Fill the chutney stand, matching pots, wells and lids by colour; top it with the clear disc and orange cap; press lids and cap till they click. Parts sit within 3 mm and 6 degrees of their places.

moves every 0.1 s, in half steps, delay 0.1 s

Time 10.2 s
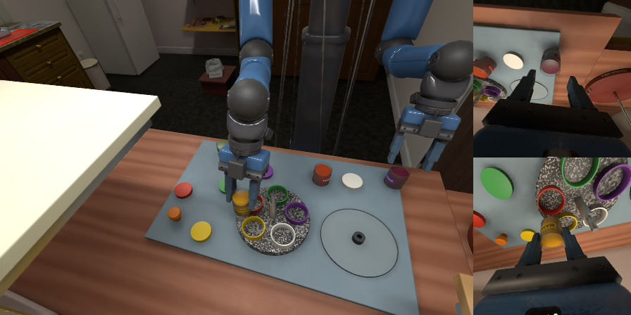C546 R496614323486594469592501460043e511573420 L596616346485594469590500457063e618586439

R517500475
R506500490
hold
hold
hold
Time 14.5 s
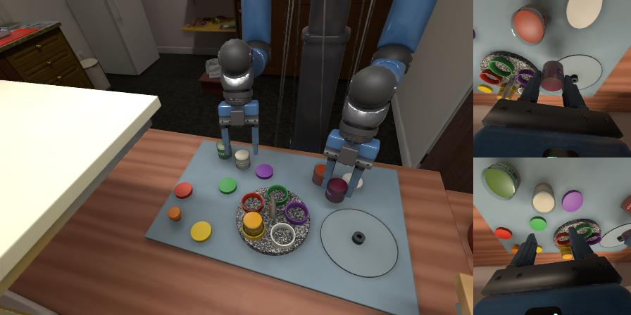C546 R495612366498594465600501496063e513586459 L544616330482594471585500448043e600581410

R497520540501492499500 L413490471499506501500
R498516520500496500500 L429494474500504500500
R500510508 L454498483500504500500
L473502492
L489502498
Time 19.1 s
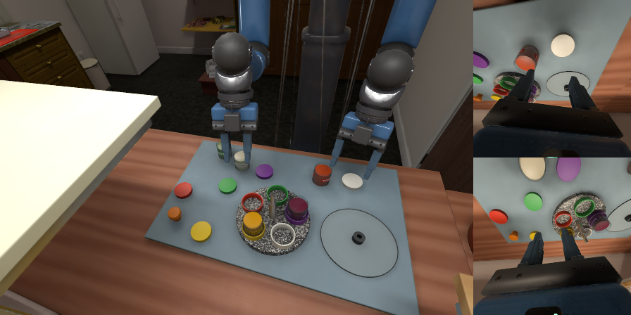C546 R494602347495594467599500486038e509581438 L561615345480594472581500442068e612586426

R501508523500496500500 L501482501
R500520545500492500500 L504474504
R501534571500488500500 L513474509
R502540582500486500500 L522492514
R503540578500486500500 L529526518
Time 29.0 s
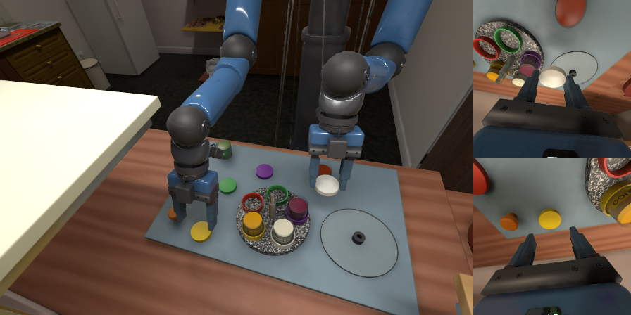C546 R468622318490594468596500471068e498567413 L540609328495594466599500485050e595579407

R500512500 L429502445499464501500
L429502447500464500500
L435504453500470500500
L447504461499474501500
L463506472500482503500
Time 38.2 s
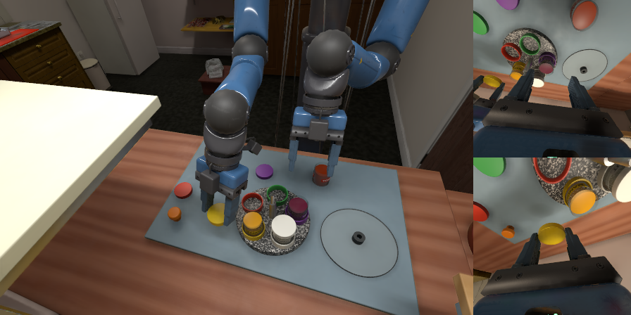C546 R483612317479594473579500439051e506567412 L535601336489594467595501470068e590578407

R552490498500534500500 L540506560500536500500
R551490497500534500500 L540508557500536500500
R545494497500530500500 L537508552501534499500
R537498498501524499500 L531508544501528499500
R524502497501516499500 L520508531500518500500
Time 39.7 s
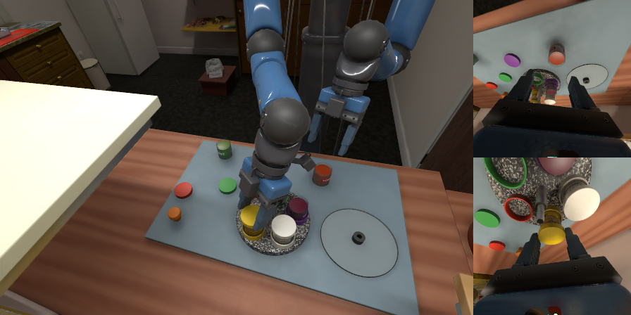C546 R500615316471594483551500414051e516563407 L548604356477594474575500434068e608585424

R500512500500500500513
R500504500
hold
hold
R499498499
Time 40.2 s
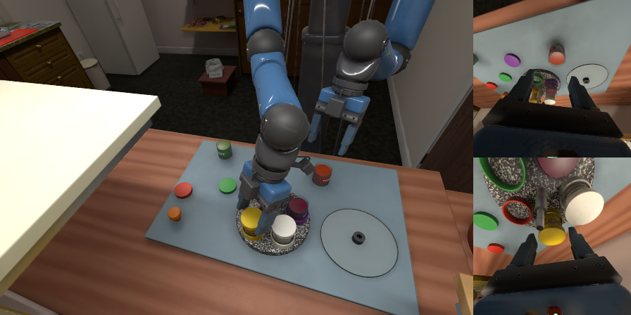C546 R500617316471594483551500414064e516563407 L548604356477594474575500434068e608585424

R493484496
R488472495
R491478495
hold
hold
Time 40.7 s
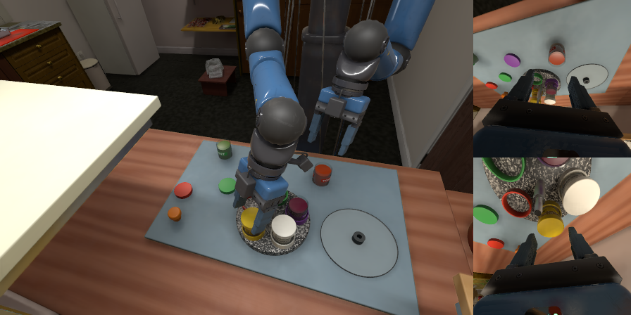C546 R498613315471594482551500414064e515562405 L548604356477594474575500434068e608585424

R499500501500500500468
hold
hold
hold
hold
hold
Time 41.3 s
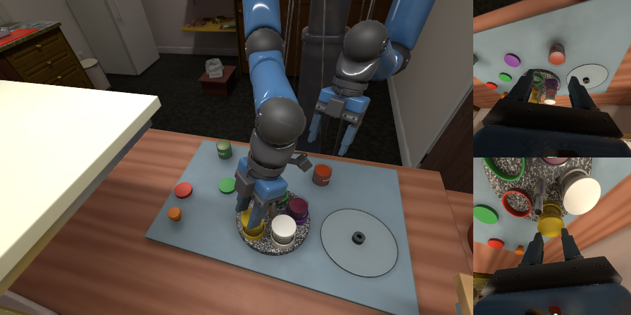C546 R498613315471594483551500414031e515562405 L548604356477594474575500434068e608585424

hold
R501508501
R501518501
R500522500
R500530500
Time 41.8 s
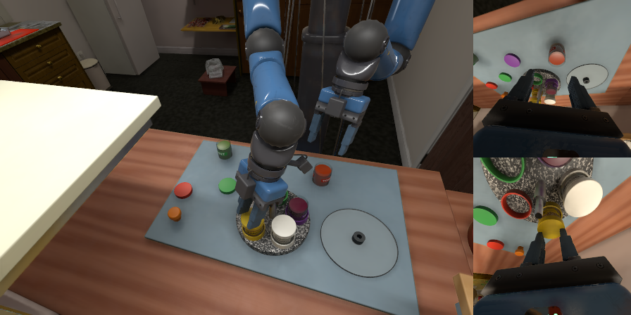C546 R498615315471594482551500414032e515562406 L548604356477594474575500434068e608585424

R500540500
R500548500
hold
hold
hold
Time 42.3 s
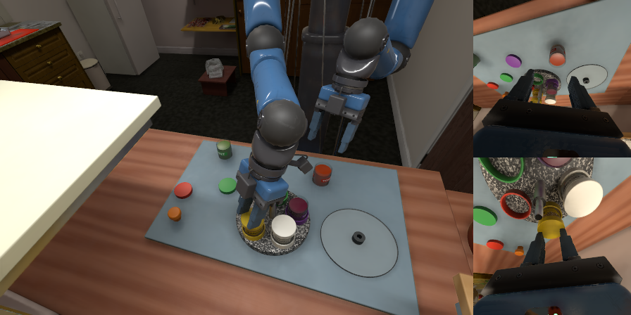C546 R498615315470593481551499414032e515561405 L548604357477594474575500434068e608585424

hold
R500534500
R500518500
R500504500
R500494500501500499532
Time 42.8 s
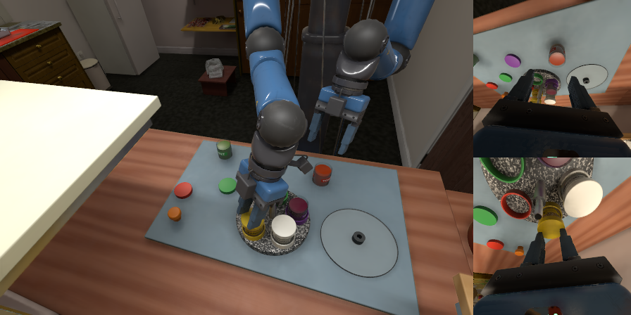C546 R498615315470594483551500414032e515561405 L548604356477594474575500434068e608586424

R500492500
hold
R500496503
hold
hold
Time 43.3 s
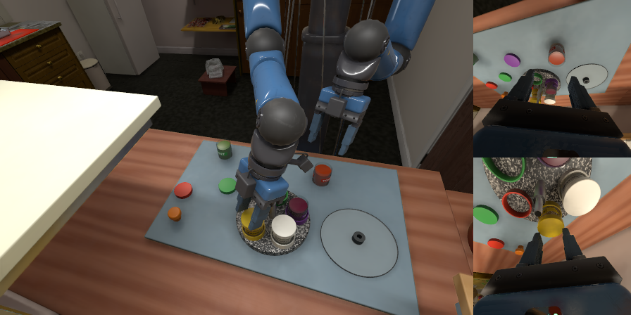C546 R498614315471594483551500414048e515562405 L548604356477594474575500434068e608586424

hold
hold
R501502501
R509514505
R513524509500500500477
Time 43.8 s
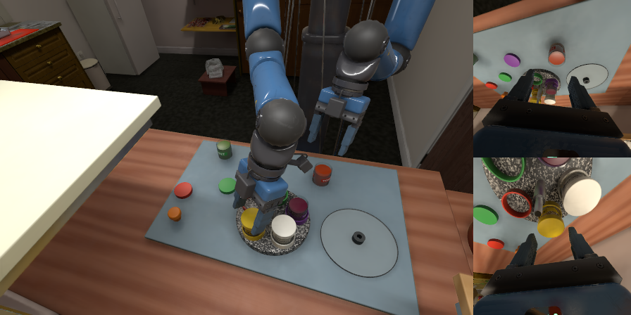C546 R498614315471594483551500414064e515562405 L548604356477594474575500434068e608585424

R509520505
hold
R500502500
hold
hold
R500500500
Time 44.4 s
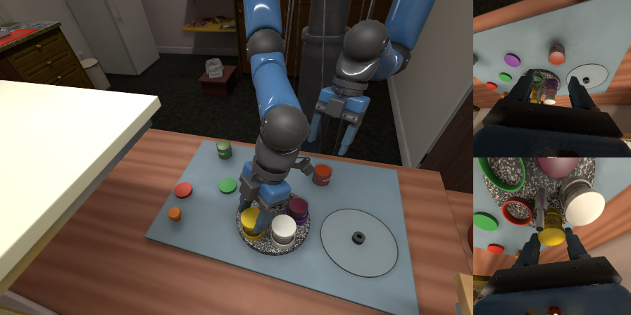C546 R500618316471594483551500414051e516563406 L548604356477594474575500434068e608585424

R500494500
R500490500
R500490500
hold
hold
hold
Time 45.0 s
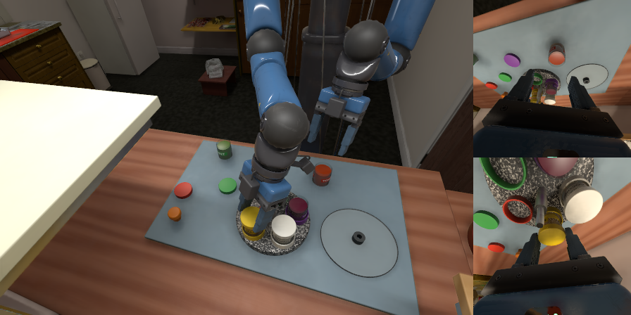C546 R500616316471594483551500414051e516563406 L548604356477594474575500434068e608585424

R500504500
R500510500500500500513
R500508500
R500504500
hold
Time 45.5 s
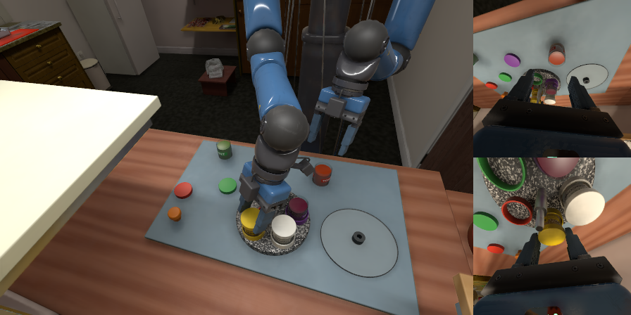C546 R500618316471594483551500414051e516562406 L548604356477594474575500434068e608585424

hold
hold
R500498500
R500486503
R498470506
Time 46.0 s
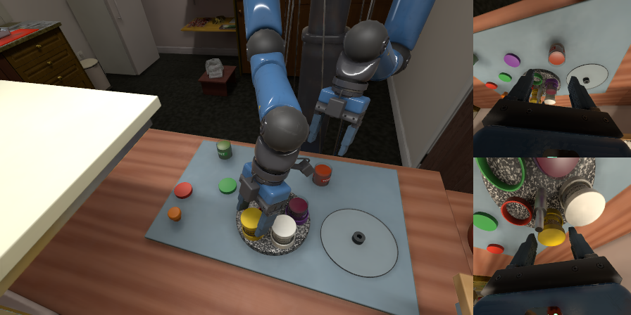C546 R500618316471594483551500414064e516563406 L548604356477594474575500434068e608585424

R489456522500494500500
R476448543500486500500 L499500501
R461458565500480500500 L489504503
R454472579500474500500 L476512506
R447486587500472500500 L454522510500502500500
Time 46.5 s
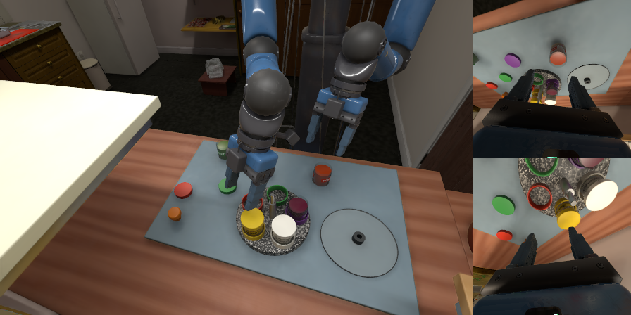C546 R493606327473594479562500421064e513569415 L546605356477594475575500434068e608585424

R446492588500472500500 L433530512500504500500
R447494587501472501500 L422536516500504500500
R447494587501472501500 L416540519500504500500
R448494588500472500500 L415542518
R451494585501472499500 L419542516500504500500
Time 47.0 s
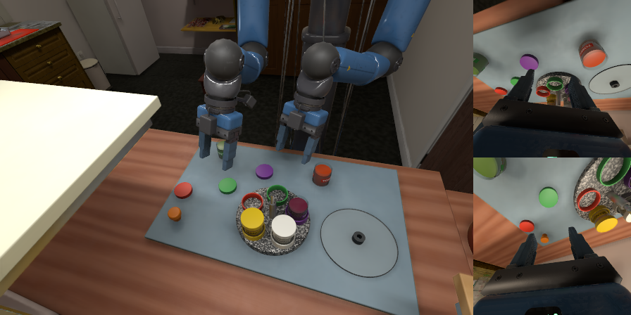C546 R479604351480594472581500441064e508581437 L526615360477594475573500432068e601584421

R455498575503476500500 L430538515
R462502560501480501500 L444532512500502503500
R477506541501486501500 L465524506
R489506522500492500500 L482516502
R495504509 L494508500
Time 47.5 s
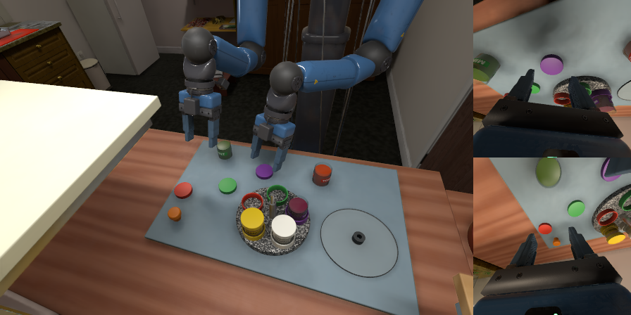C546 R469604368486594469591500458064e507584451 L511624363476594476571500430068e592582419

hold
hold
hold
L499510501
L497522500
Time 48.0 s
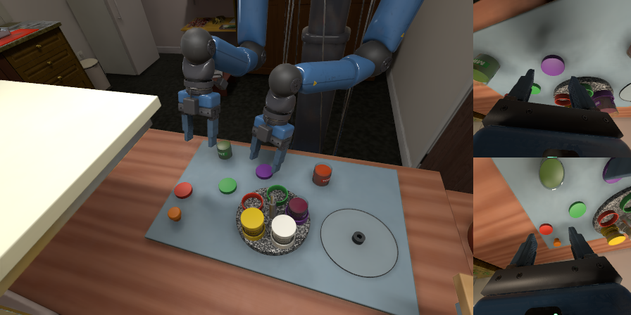C546 R468604369486594469591500458064e507585452 L510625363476594476571501430068e592582419

L497530500
L500532500
L501524501
L500514500
L500506500
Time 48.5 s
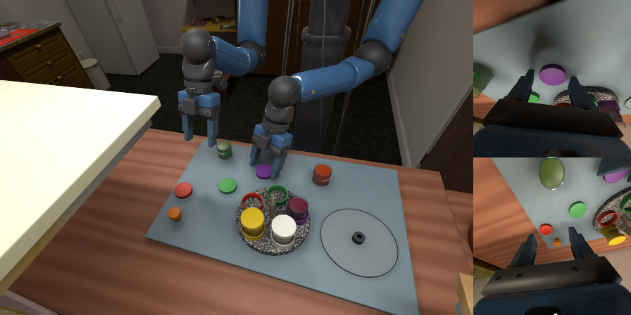C546 R468604369486594469591500458064e507585452 L510632363476594476571500430068e592582419

hold
hold
L500500500500500500472
L500502500
hold
hold
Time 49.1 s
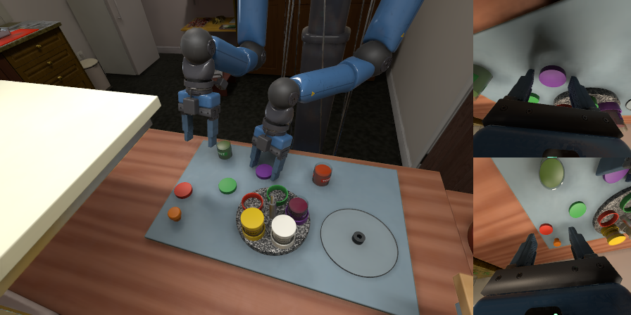C546 R468604369486594469591500458064e507585452 L510633363476594476571500430065e592582419

hold
R503500503
R508504509500498500500
R517512520501494501500
R531522538500488500500 L501498501
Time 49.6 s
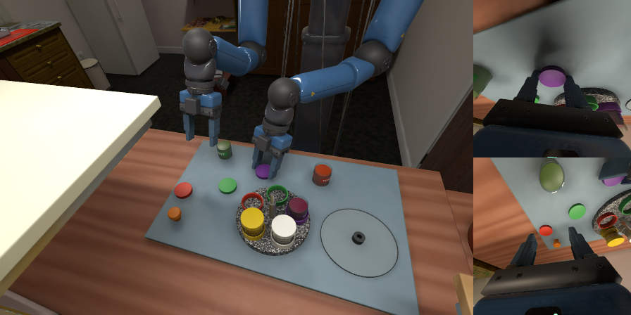C546 R470605370486594469591500459064e508585453 L510633363476594476571500430050e592582419

R541530553500484500500 L501492501
R540532554500486500500 L500480500
R537532546500488500500 L502466494
R524526530500490500500 L511446475
R514518515 L520430451500498500500
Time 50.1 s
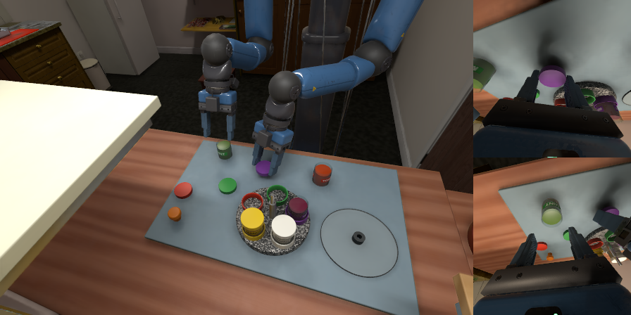C546 R480614383490594468596500471064e515586469 L510627362476594476571500430050e592582419

R504510504 L528436429500494500500
L535450413501494499500
L540462404500494497500
R500500500 L543472404499494499500
L539480414499494501500
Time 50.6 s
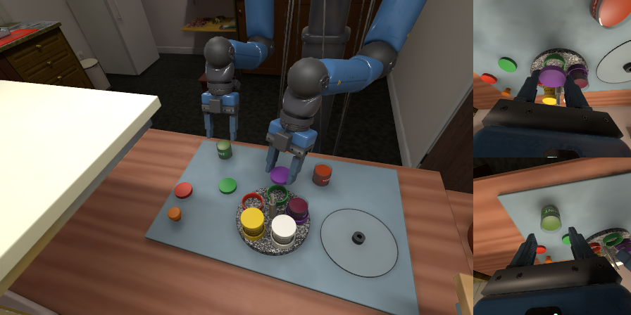C546 R481615384490594467596500472064e517586472 L520613340477594475575500433050e589578409

L531484426499494501500
L522494448499496499500
L514500469
L506500487
hold
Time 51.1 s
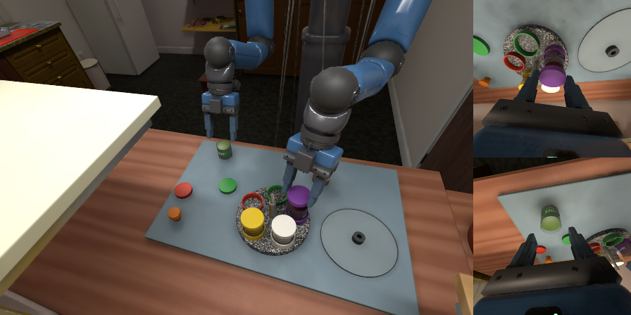C546 R481615384490594467596500472064e517586472 L526611324478594474577500436050e589575400

hold
hold
hold
hold
L499502501
hold
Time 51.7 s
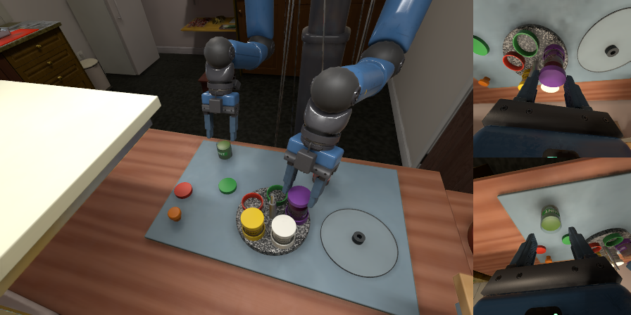C546 R481615384490594467596500472064e517586472 L526611325478594474577500436050e589575400

hold
L500498500
hold
L500504500
L501514499
L501522499
L499524499
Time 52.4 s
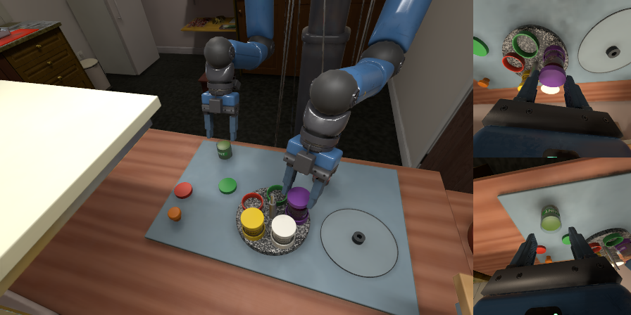C546 R481615384490594467596500472064e517586472 L526612325478594474577500436050e589575400

L500520500
L500514500
L500508500500500500513
L500502500
hold
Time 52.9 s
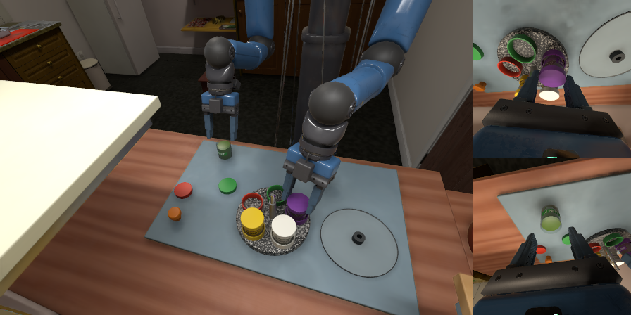C546 R481615384490594467596500472064e517586472 L526617324478594474577500436050e589575400

hold
hold
hold
L497490497
L492474491
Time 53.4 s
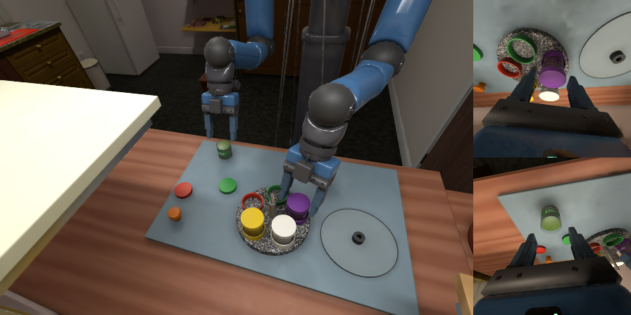C546 R481615384490594467596500472064e517586472 L526618324478594474577500436063e589575400

L491474489500500500468
L496488496
hold
hold
hold
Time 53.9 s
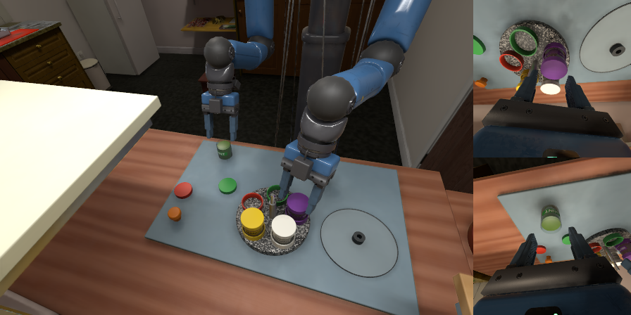C546 R480615384490594467596500472064e517586472 L525613323478594474577500436048e588574398

hold
L500504500
L500512500
L500520500
L501522501
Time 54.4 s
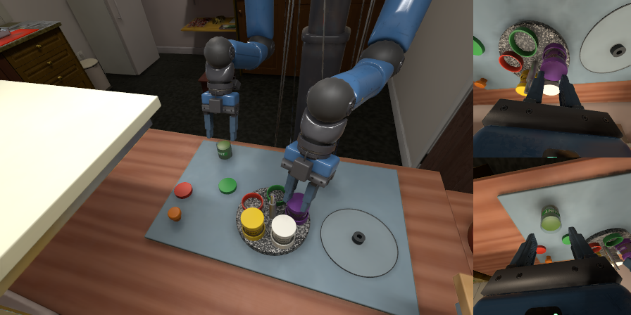C546 R481615384490594467596500472064e517586472 L525615323478594474577500436031e588574399

L501532501
L501540501
L501544501
hold
hold
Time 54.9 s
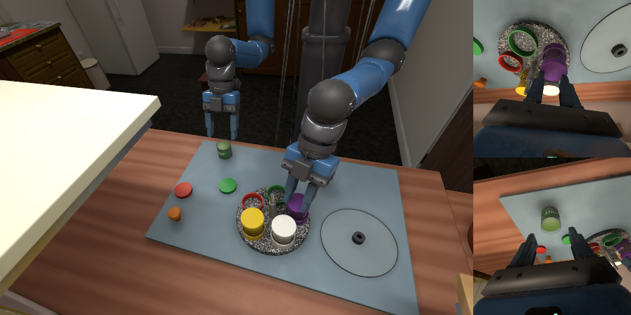C546 R481615385490594467596500472064e517586472 L525615323477593472577500436031e588574399

L501530501
L501516501
L501504501
L500492500503500500532
L500490500
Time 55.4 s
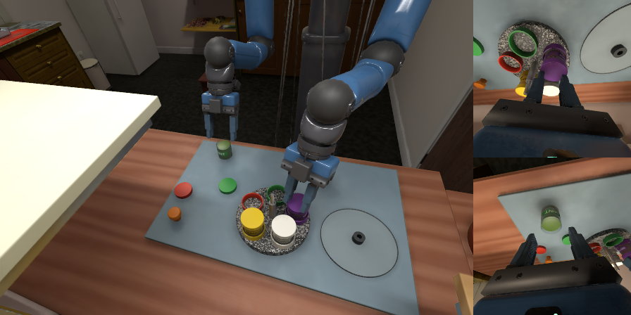C546 R480616384490594467596500472064e517586472 L525615323478594474577500436031e588574399

hold
hold
hold
hold
L501502501
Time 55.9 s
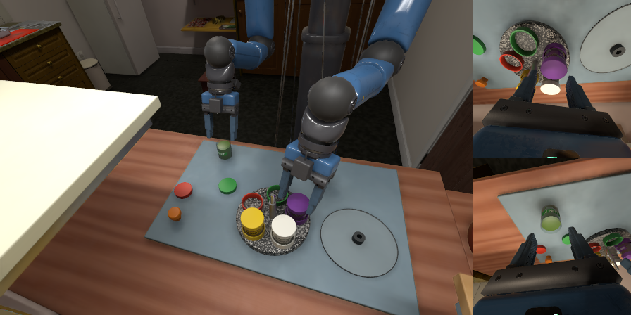C546 R481615384490594467596500472064e517586472 L525614323478594474577501436064e588574398

L505514507
L509526511500500500477
L508520509
R501502501 L504508504
R501516501 L500502500
